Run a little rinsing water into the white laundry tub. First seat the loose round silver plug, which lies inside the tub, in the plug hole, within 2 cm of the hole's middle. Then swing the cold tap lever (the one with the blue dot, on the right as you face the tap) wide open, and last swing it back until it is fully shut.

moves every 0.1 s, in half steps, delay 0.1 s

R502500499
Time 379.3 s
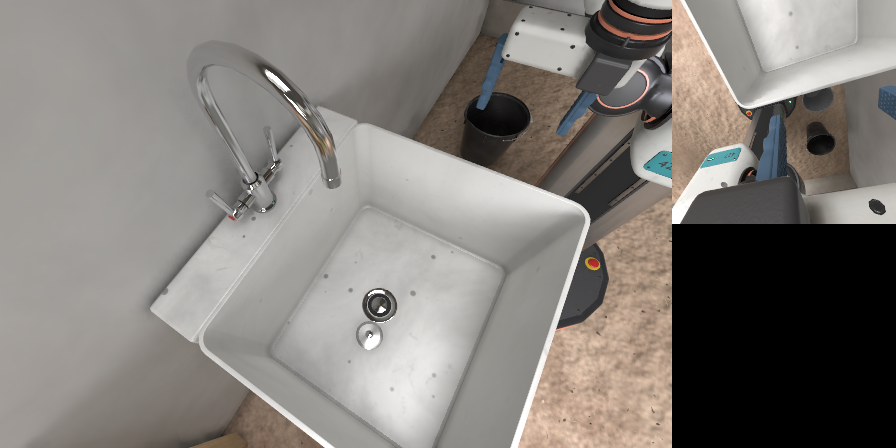C563 R565588327500600500414500552096e581546390

R502504499
R502514499e498516501
R501526497e500530500
R501538497e500540500
R502548499e495546503
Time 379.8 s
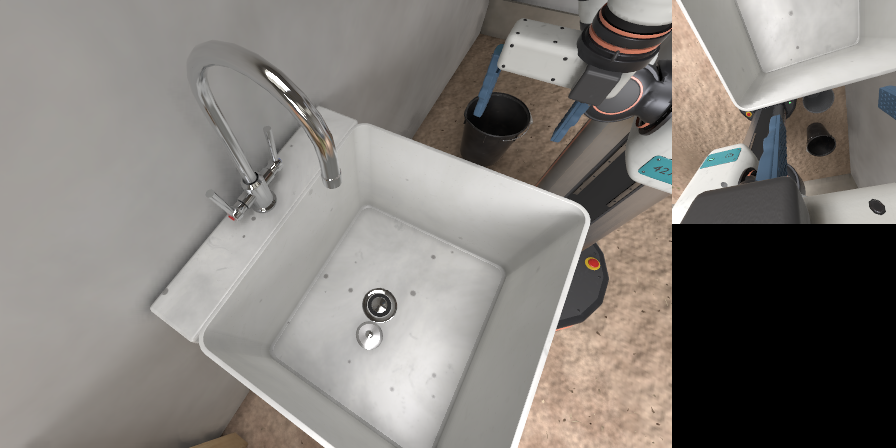C563 R565593327500600500414500552096e581550390

R502550499e493546504
R502544499e497542502
R502540499e500540500
R502540499e498542501
R502540499e498542501
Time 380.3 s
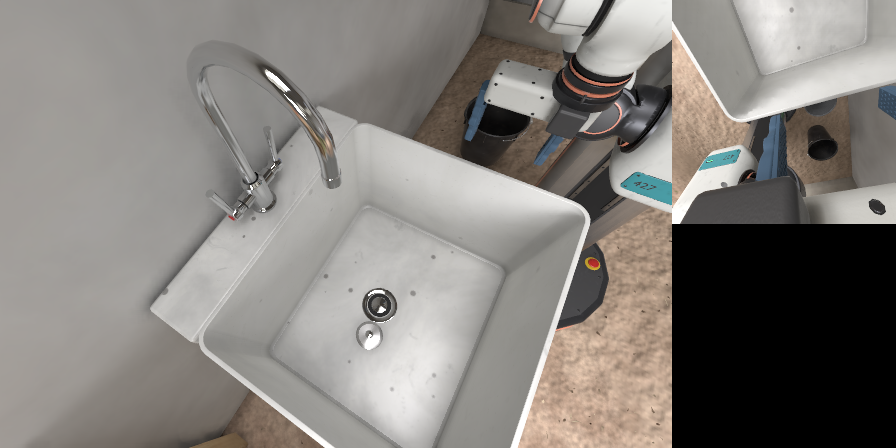C563 R565606327500600500414500552096e580562391

R501538497e500540500
R501538497e500540500
R502540499e498542501
R502540499e498542501
R502536499e500540500
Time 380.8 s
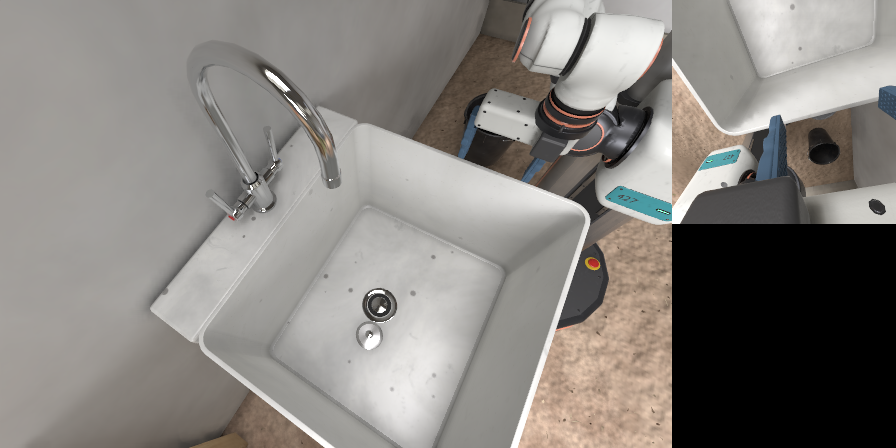C563 R565617327500600500414500552096e580573390

R502528499e505536497
R502514499e505522497
hold
hold
hold
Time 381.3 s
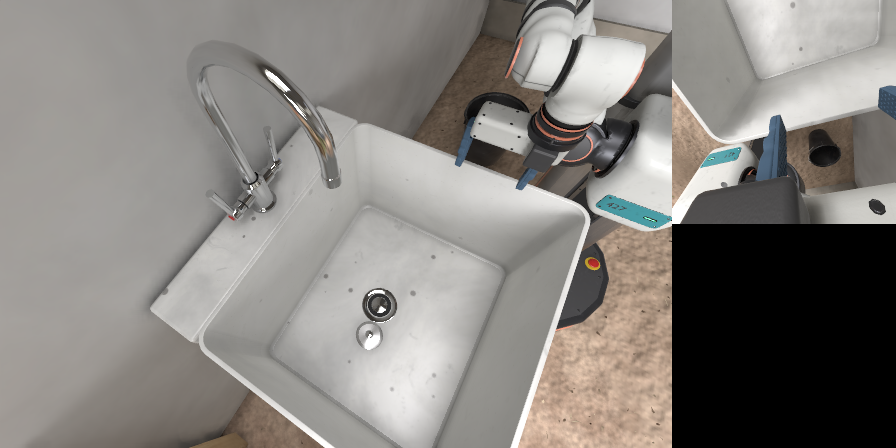C563 R565622327500600500414500552096e581580390

hold
R487516485497502502474
R470536471494504506460
R451554459492506507460
R440562449488508511460
R435568443485510513473
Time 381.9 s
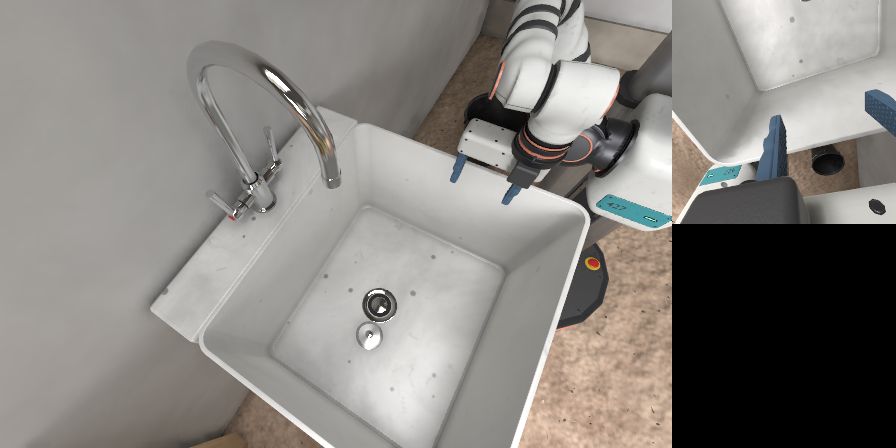C563 R559629322497600496416500554071e576582388

R435568443483512514500
R435568443482514517500
R436568445481514518500
R436568445481512518500
R434568446481512518500
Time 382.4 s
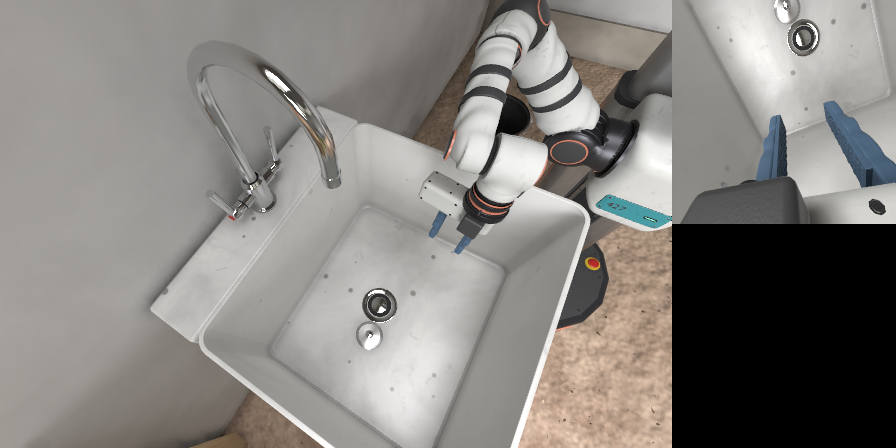C563 R541648307483597482422498563044e564587380

R437568447481514518500
R438568448481514515500
R438568448481512515500
R439572450484510516500
R442574452486510515500
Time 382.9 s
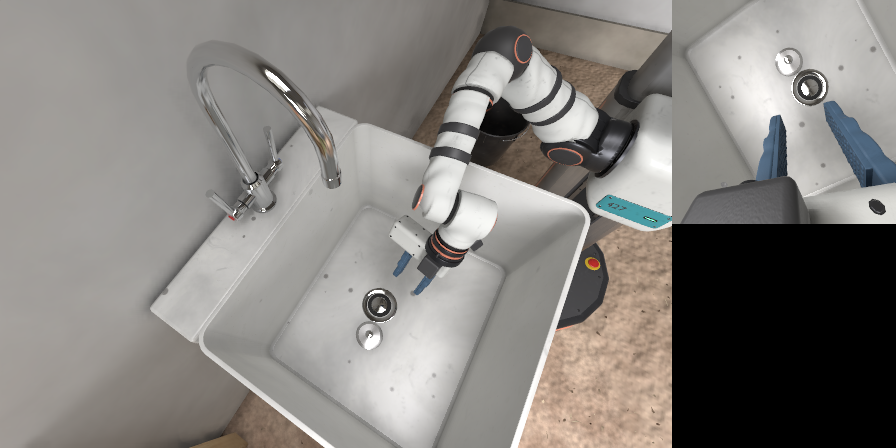C563 R523668292468590469430499571044e557591367

R445574453488508511500
R453572458492504507500
R459570466
R471556478
R482538485
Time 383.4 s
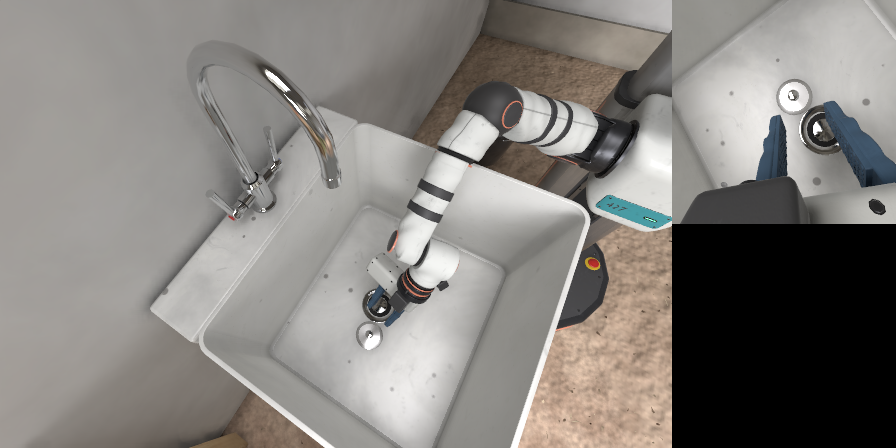C563 R509689280460584465434500575044e552600346

R492518491
R498504497
hold
hold
hold
hold
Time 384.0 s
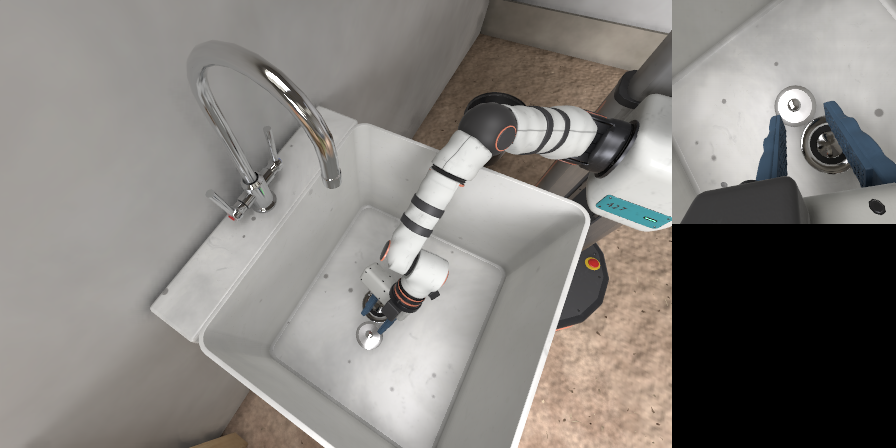C563 R506694278459584464434500575044e551604342

R503498501
R505498501
hold
hold
hold
R493516492500500500495
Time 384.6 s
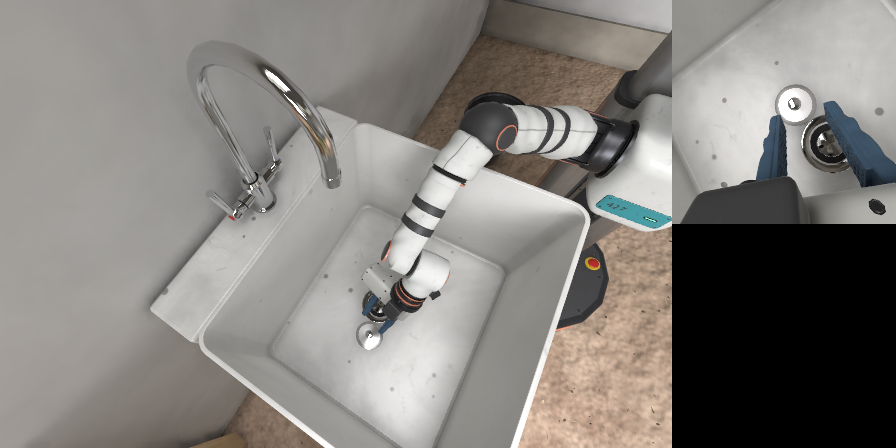C563 R506694278459584464434500575044e551604342

R485534486500498500500
R482544485
R485546486498498501500
R490538490
R493526495
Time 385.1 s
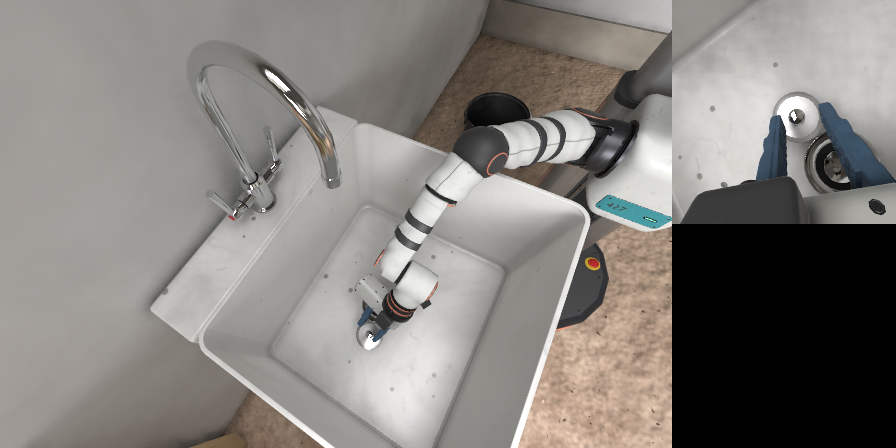C563 R502705275460584464433500574039e549612337

R497514499
R498506501501500502462
R499502503
hold
R501498502
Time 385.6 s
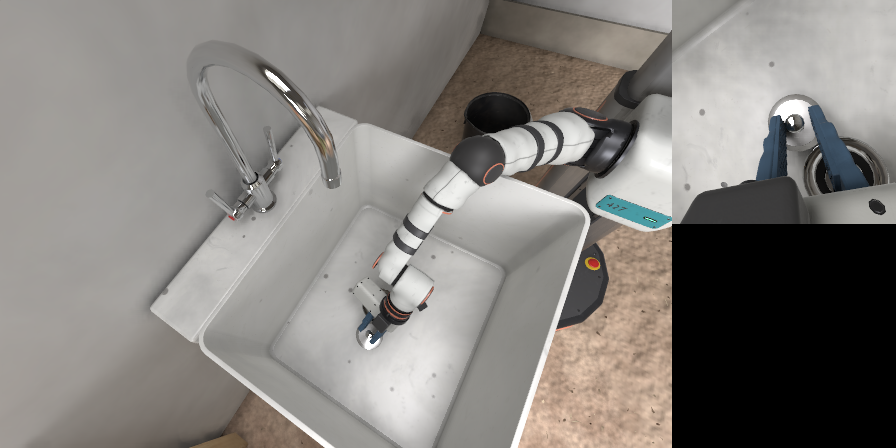C563 R501708274459584464433499574020e549615335

hold
hold
hold
hold
R506478510500502500500
R511462524500506500500
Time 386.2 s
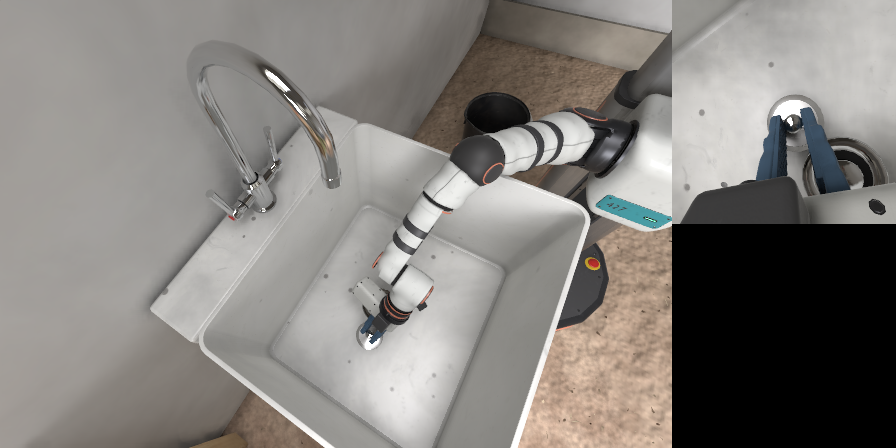C563 R501708275460584464433499574020e549615336

R522464550500512500500
R530478573500516500500
R529502574500516500500
R523524560502514499500
R514530536503510501500
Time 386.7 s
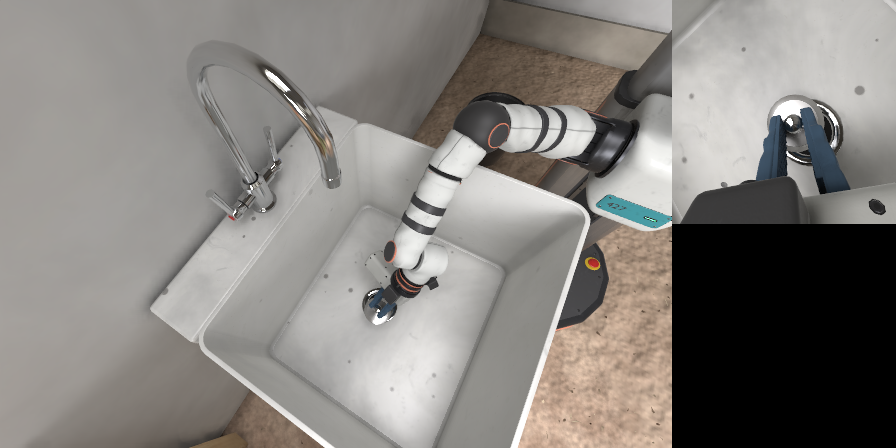C563 R507703290456583467442501581020e549606345

R506524515
R506516506
R504508502502502499514
hold
R502500499500500500500
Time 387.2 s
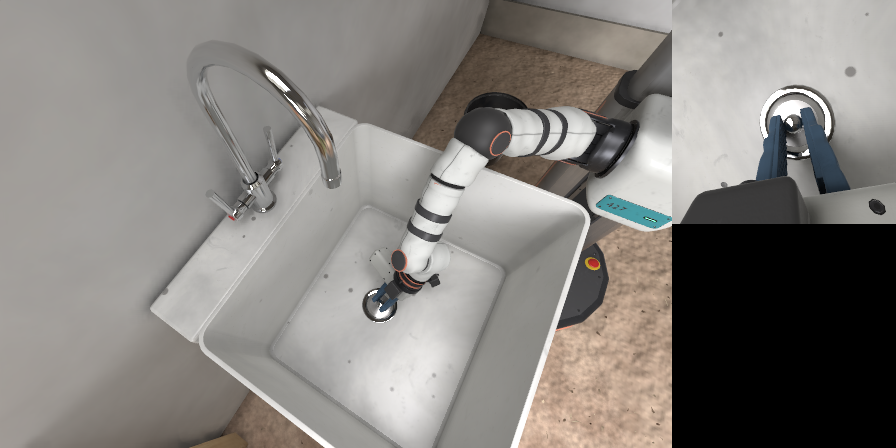C563 R508708293455584470445500583020e550607342

hold
hold
hold
R504486500
R505472497
R501450502
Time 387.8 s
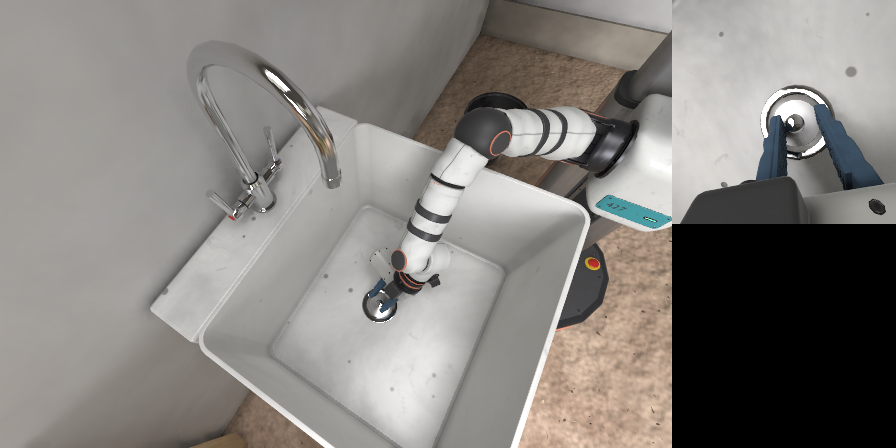C563 R508707293455584470445500583034e550606343

R497428506
R496410514
R495402519
R491400524
R487400526
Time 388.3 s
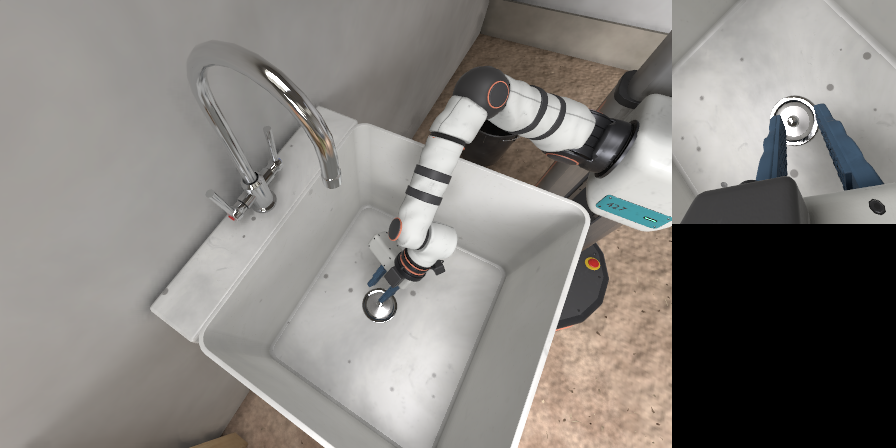C563 R507686296454584470445500583034e550599361

R484400528498504504500
R481400532493508508500
R481400534493510511500
R478402538492512514500
R475402540492514514500
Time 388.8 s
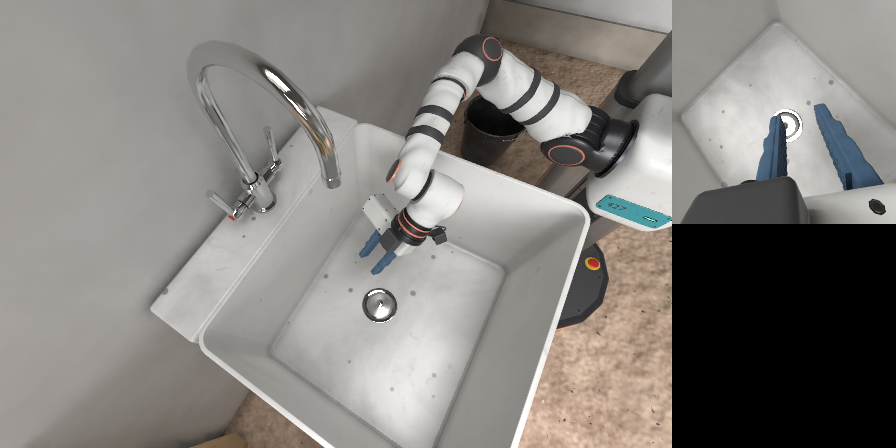C563 R503659304449580469449501586034e553601381

R472404544490516515500
R471404547491516517500
R468406549491516517500
R466408552488516516500
R463412556488518516500
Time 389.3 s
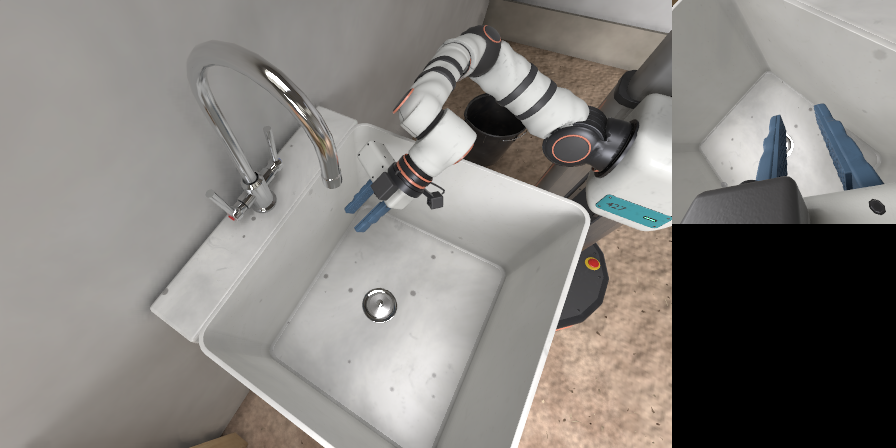C563 R495632316434569470460502592034e556605393

R458418563489518518500
R455424566491516517500
R448434570490516515500
R440444572490514515500
R434458566492512514500
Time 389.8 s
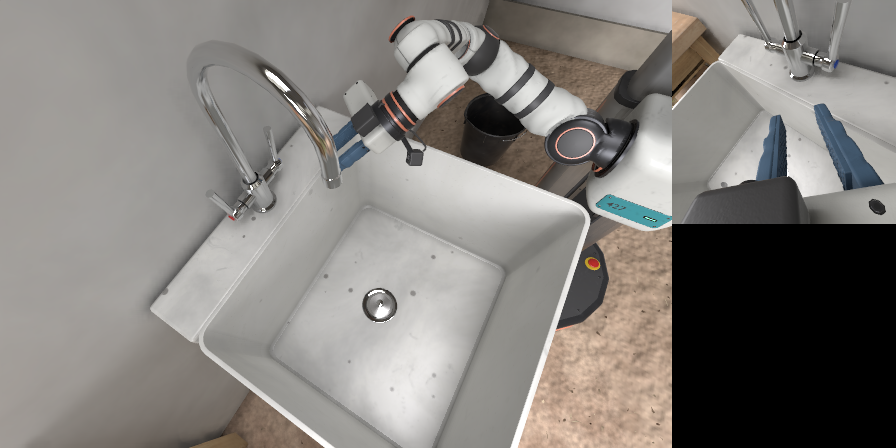C563 R483611334421556474474507596034e558609398

R433470555494512510500
R443478533495510507500
R460482514497506506500
R479488503
hold
